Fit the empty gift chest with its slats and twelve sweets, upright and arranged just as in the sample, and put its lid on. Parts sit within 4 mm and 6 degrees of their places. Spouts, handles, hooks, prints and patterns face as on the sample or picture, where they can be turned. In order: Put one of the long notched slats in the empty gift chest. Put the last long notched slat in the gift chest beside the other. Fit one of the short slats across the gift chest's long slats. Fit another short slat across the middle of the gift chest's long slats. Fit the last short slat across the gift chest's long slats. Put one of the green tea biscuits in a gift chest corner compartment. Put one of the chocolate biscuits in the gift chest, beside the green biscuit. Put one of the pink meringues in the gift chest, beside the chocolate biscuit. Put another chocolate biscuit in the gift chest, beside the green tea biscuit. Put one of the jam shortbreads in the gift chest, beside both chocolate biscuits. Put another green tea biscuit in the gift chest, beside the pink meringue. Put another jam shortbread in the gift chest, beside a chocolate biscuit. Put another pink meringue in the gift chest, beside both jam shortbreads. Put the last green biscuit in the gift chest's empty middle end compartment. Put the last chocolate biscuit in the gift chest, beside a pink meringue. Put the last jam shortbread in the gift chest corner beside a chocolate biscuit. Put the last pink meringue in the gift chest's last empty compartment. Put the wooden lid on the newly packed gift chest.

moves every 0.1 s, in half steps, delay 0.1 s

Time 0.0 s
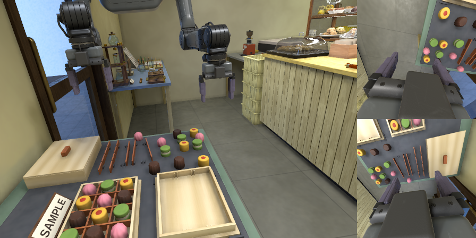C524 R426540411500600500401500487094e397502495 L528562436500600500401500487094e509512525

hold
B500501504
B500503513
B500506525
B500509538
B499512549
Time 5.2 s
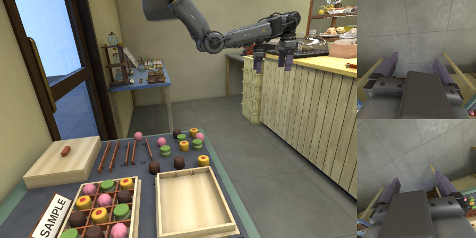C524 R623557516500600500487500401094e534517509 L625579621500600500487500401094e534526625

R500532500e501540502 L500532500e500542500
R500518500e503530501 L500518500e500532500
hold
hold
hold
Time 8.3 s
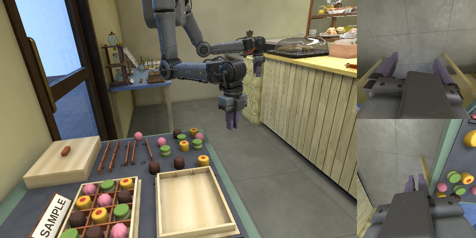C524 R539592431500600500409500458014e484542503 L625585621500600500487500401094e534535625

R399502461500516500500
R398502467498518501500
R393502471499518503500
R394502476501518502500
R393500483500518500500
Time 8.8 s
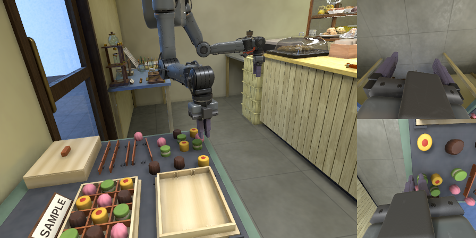C524 R510592421500600500404500473014e482542507 L625585621500600500487500401094e534535625

R393502490498518501500
R390502497498516501500
R390502501500512500500
R392500505
R393500511
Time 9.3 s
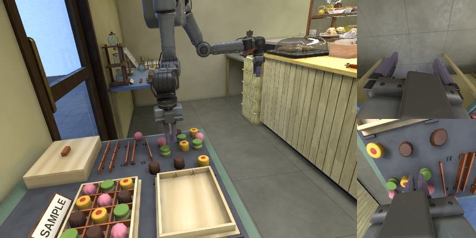C524 R480593418501600500401501488014e483542509 L625585621500600500487500401094e534535625

R392500516
R392502521
R394502524
R396500528
R396500532
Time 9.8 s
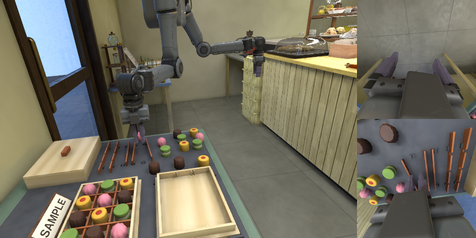C524 R451593423501600500401501489014e485542507 L625585621500600500487500401094e534535625

R400500535
R415500533501498502500
R436498525501496502500
R464500514
hold
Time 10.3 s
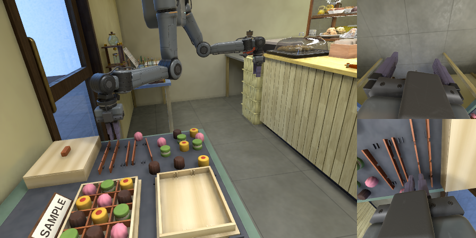C524 R426593431501600500401501487014e482542502 L625585621500600500487500401094e534535625

R500500500
hold
R500504500
R500520493
R503538489
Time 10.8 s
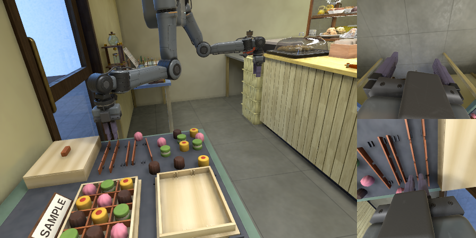C524 R425593432500600500401500487014e482542502 L625585621500600500487500401094e534535625

R505550488
R502552492
R501548495498500501500
R501538497
R502522499
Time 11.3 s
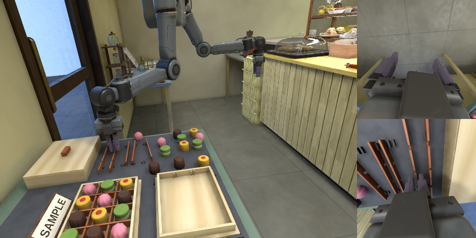C524 R425606429500600500401500487014e481542500 L625585621500600500487500401094e534535625

R500506500
hold
R501500502500500500486
hold
R500500500
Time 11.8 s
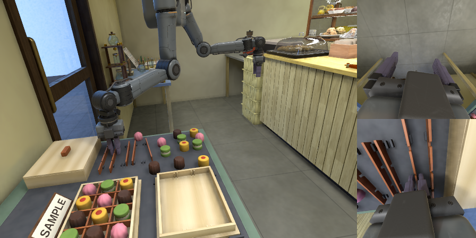C524 R425609429500600500401500487013e481542500 L625585621500600500487500401094e534535625

hold
R500496500
R500478500
R503456498
R518444483
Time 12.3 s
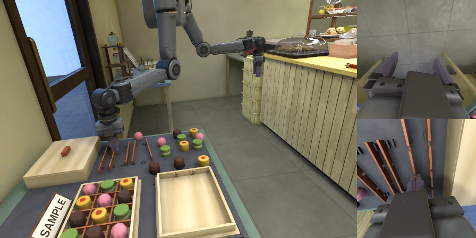C524 R425605429500600500401500487003e481542501 L625585621500600500487500401094e534535625

R538446466
R561468449
R574490436
R581500432497500499500
R580500431
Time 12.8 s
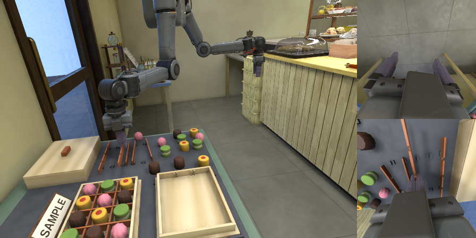C524 R440596417499600500401499487003e480542499 L625585621500600500487500401094e534535625

R581500432
R580500431
R580498431497500499500
R581498432
R581500432
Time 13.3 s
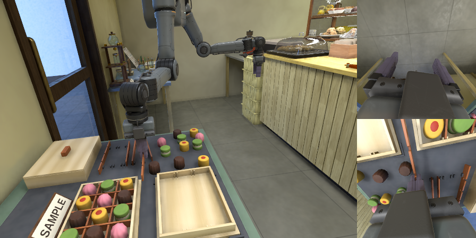C524 R462596398500600498401499487003e480541490 L625585621500600500487500401094e534535625

R581500432
R580498431
R579498433
R581500432
R579500433497500499500
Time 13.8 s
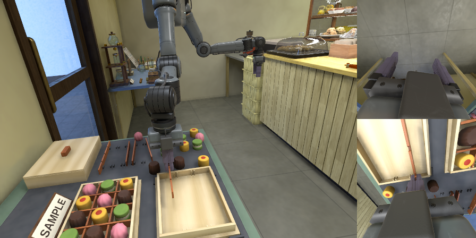C524 R485596380500600498401499487003e484536473 L625585621500600500487500401094e534535625

R574498436496500498500
R567502443495500499500
R548512459
R528520477
R511516491
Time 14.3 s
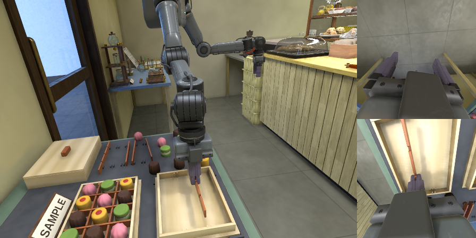C524 R502598366500600495401499487003e492527457 L625585621500600500487500401094e534535625

hold
hold
hold
R500502500500500500508
R500506500
R501510502
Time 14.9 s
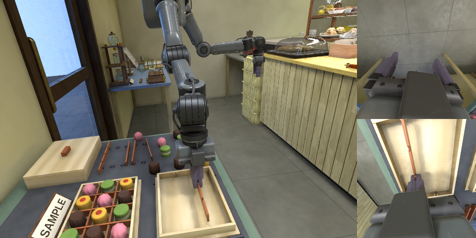C524 R503600365500600495401500487003e493526456 L625585621500600500487500401094e534535625

R502510503502502499500
R505510504
R501506502503500501500
R498506501505498501500
R500508500
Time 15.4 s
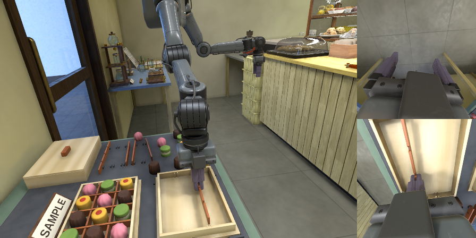C524 R503602366500600497401500488004e493525455 L625585621500600500487500401094e534535625

R502508499500496500500
R501510502502498499500
R499510498504502500500
R498510497
R499510498
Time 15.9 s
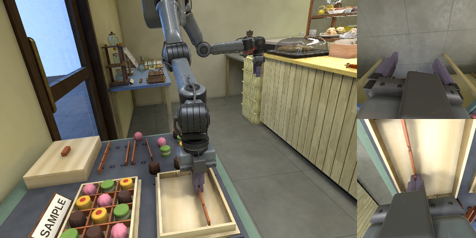C524 R503605366500600500401500487004e494523452 L625585621500600500487500401094e534535625

R501512502
hold
hold
hold
hold
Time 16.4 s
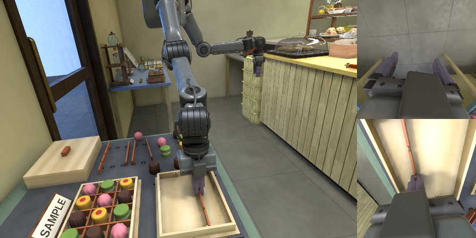C524 R503606365500600500401500487004e494522450 L625585621500600500487500401094e534535625

hold
R500500500500500500510
hold
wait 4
R500498500
R499480498
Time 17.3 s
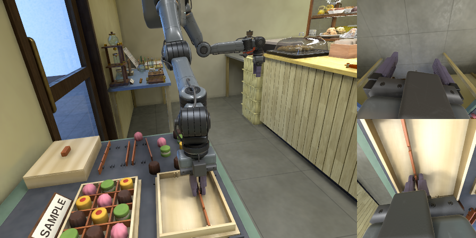C524 R503606365500600500401500487014e494522450 L625585621500600500487500401094e534535625

R497456502
R481442515
R459444533
R436466549
R419488560
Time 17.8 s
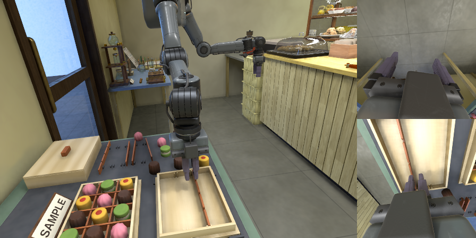C524 R497594370500600499401500487014e491528458 L625585621500600500487500401094e534535625

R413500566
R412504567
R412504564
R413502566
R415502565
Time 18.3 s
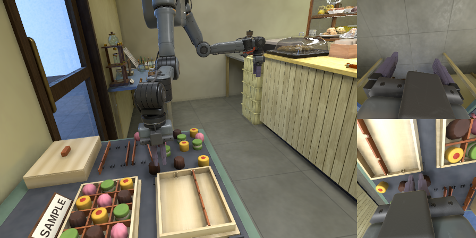C524 R473594387500600500401500487014e482537476 L625585621500600500487500401094e534535625

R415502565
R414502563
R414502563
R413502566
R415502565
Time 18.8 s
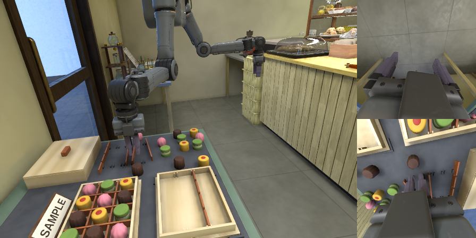C524 R450594405500600500401500487014e479541490 L625585621500600500487500401094e534535625

R414502563
R414500563
R415500565
R417502564
R428502555
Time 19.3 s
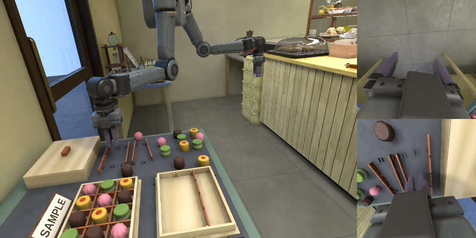C524 R426594423501600500401501487014e479542496 L625585621500600500487500401094e534535625

R443500542
R469500522
hold
R500500500
hold
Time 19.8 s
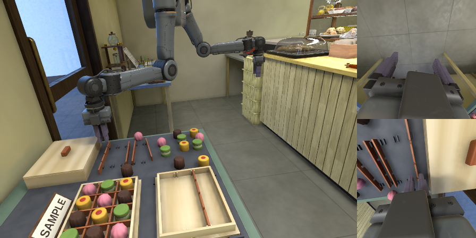C524 R416595430500600500401500487014e477542497 L625585621500600500487500401094e534535625

R500502500
R501518495
R503534489
R500542488
R499546491
R500542496
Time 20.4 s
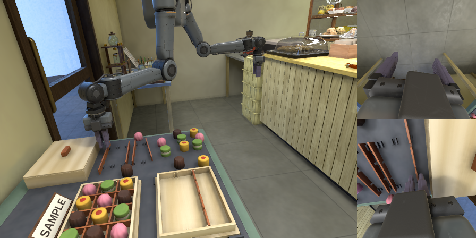C524 R416601429500600500401500487014e476541496 L625585621500600500487500401094e534535625

R502536499
R500522500
hold
hold
R500498500500500500486
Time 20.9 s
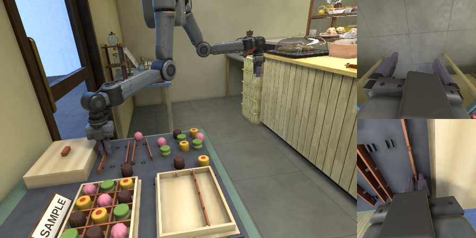C524 R416609428500600500401500487014e476541495 L625585621500600500487500401094e534535625

hold
hold
hold
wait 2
R500498500
R500478500
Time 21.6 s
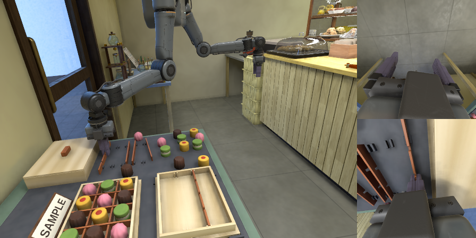C524 R416608428500600500401500487003e476541495 L625585621500600500487500401094e534535625

R502454499
R512436489
R527430475
R552452454500500500500
R570484437
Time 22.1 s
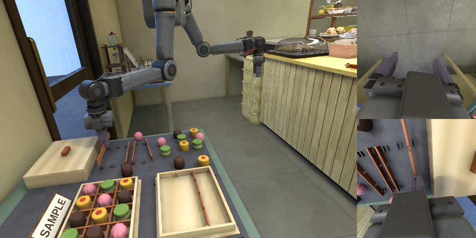C524 R419596425500600500401500487003e477541496 L625585621500600500487500401094e534535625

R581500428497500499500
R582500425
R582500425
R580500426
R580500426497500499500
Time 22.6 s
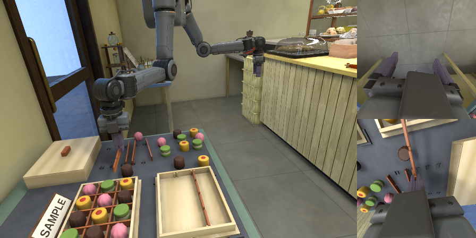C524 R440594407500600499401500487003e477541490 L625585621500600500487500401094e534535625

R583500427
R583500427
R583498427
R583498427
R581500428
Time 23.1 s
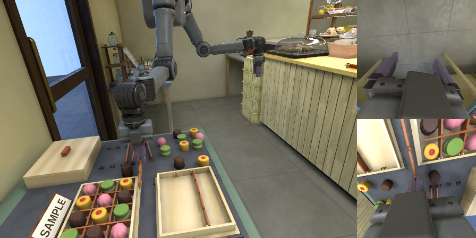C524 R463594387500600498401500487003e479537477 L625585621500600500487500401094e534535625

R581500428
R579500429497500499500
R570502437
R556508449495500499500
R535522468
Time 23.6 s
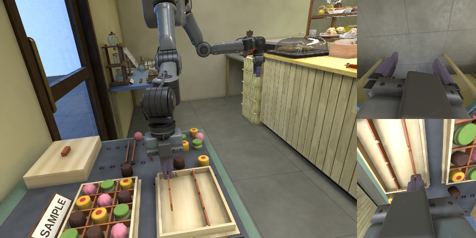C524 R484594368500600497401500487003e485529459 L625585621500600500487500401094e534535625

R517534486
R507526496
hold
hold
R498500501
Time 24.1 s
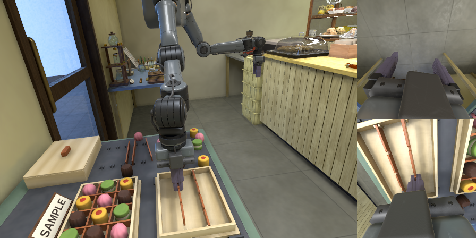C524 R489599363501600495401500487003e488526454 L625585621500600500487500401094e534535625

hold
hold
R497500499
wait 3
R500502500500500500508
R501506502
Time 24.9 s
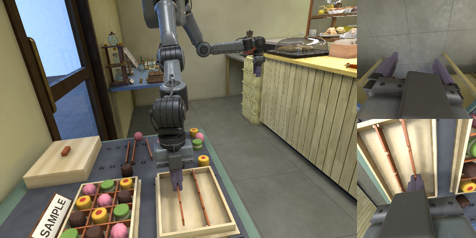C524 R489599363501600495401500487003e488526454 L625585621500600500487500401094e534535625

R501510502
R502512503
R502508503500502500500
R503508505503502501500
R500510504504500500500
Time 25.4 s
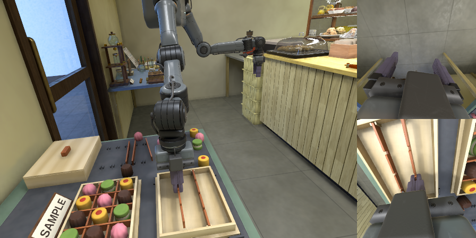C524 R489601363500600496401500488004e488525454 L625585621500600500487500401094e534535625

R500508500504498500500
R502508499503496501508
R502510499
R500510500503500501500
R499510498503502501500
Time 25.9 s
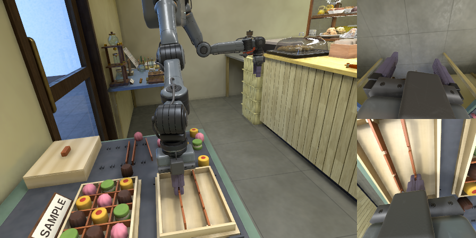C524 R489604364500600498401500486004e488524452 L625585621500600500487500401094e534535625

R499510498
R500510500
R500508500
hold
hold
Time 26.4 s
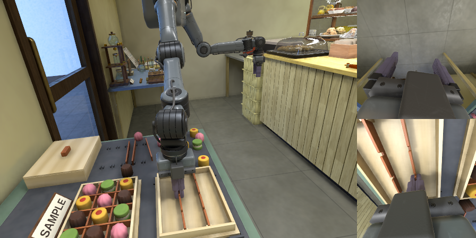C524 R489606364500600500401500487004e488522449 L625585621500600500487500401094e534535625

R500502500500500500510
hold
hold
hold
hold
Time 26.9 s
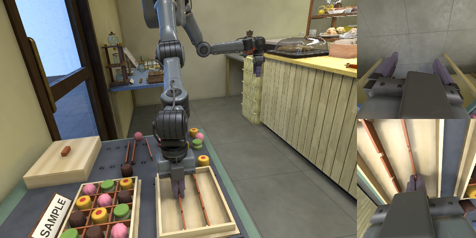C524 R489607364500600500401500487013e488521449 L625585621500600500487500401094e534535625

hold
Re489504504
hold
Re483502503
R500490500
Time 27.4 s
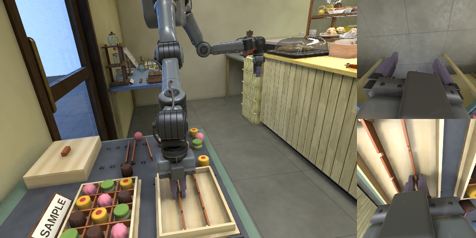C524 R489607364499600500401499487014e487522449 L625585621500600500487500401094e534535625

R497466499
R497450511
R484446537499498498500
R471456565500496500500
R460478590502494499500
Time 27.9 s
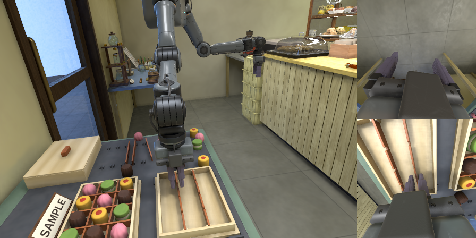C524 R488597367500600499401500486014e484528457 L625585621500600500487500401094e534535625

R456496599502492499500
R453504603501494502500
R453504603501494502500
R456502604502492499500
R456502604502492499500
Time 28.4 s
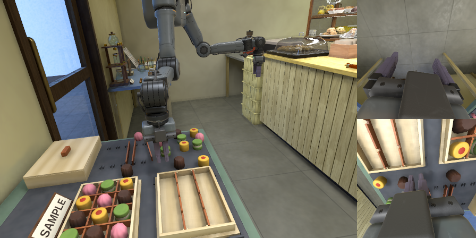C524 R476594393500600499402499481014e482540483 L625585621500600500487500401094e534535625

R455502602500494500500
R454504600501494502500
R454504600503494501500e530498575
R457502594502494499500e540494562
R467502579500494500500e536494551
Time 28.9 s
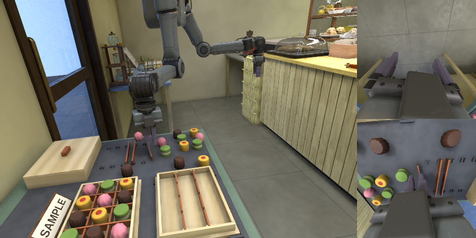C524 R463595421500600500403500474014e488542508 L625585621500600500487500401094e534535625

R477502557
R488500528
hold
R499500498
hold
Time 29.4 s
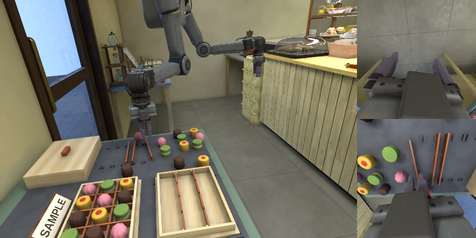C524 R458595434500600499404500472014e494541516 L625585621500600500487500401094e534535625

R501506497
R502522492
R502538487
R501546490500498500500
R501546495
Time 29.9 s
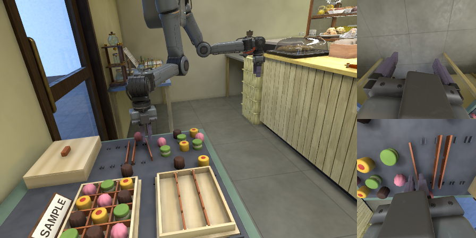C524 R458599432500600500404500472014e491541515 L625585621500600500487500401094e534535625

R502540499
R502530499
R500516500
hold
hold
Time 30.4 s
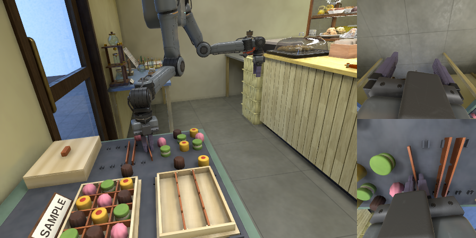C524 R458609431500600500404500471014e487542516 L625585621500600500487500401094e534535625

R502500499500500500486
hold
R500500500
hold
hold
hold
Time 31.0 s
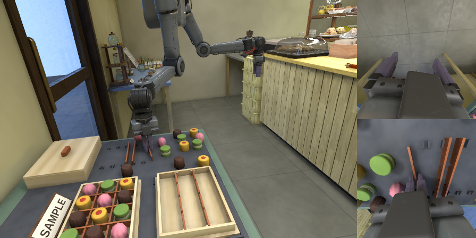C524 R458609431500600500404500471004e487542516 L625585621500600500487500401094e534535625

R500490500
R498468501
R501450497500498500500
R508440486500492500500
R516446475500486500500
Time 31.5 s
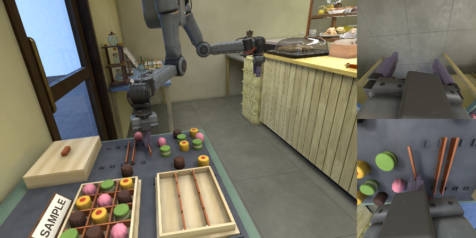C524 R458603431500600499404500470003e489541515 L625585621500600500487500401094e534535625

R522470462502474499500
R528492452502466499500
R532500447499464498500
R533500449499464498500
R535500448499464498500
